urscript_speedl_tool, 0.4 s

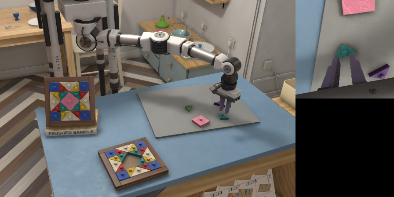R 362 876 1266, 0 100 1, -68 0 73, 20. Base. Camera 936, 1 54 84, 100 -1 0

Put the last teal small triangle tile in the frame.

speedl(in_tool([0.009, 0.003, 0.044, 0.00, 0.00, 0.00]), a=5)
rq_move(209)
set_base([0.000, 0.000, 0.000])
